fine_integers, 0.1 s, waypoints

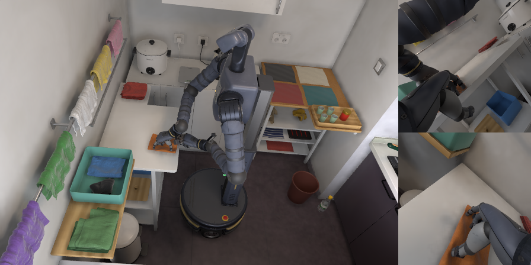R 400 89 16, 1 0 -100, 100 1 1, 60, tips 15 -4 124, 15 98 125, 6 43 74, -10 40 66, -22 39 59. L 285 7 -5, 53 -23 -82, -75 32 -58, 31, tips 15 -15 124, 15 -79 125, 7 -44 74, -10 -40 66, -21 -39 60. Base. Camera 253 1202 1370, -4 -69 -73, -99 -5 9
40000,8880,1568,22120,22281,94,6034,1499,-449,12411,1450,9823,12511,626,4347,7447,-988,4034,6628,-2164,3928,5926,28493,734,-536,-14908,22700,-7234,3136,1495,-1507,12398,1470,-7915,12538,652,-4371,7387,-965,-4032,6567,-2082,-3868,5961,0,0,0

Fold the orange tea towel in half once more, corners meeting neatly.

40047,8825,1383,22088,22263,86,5882,1269,-361,12413,1450,9823,12611,627,4348,7458,-993,3971,6605,-2146,3927,5930,28464,870,77,-14777,22763,-7196,2944,1510,-1495,12399,1516,-7378,12517,646,-4375,7325,-972,-4031,6522,-2057,-3960,5866,6,0,-2
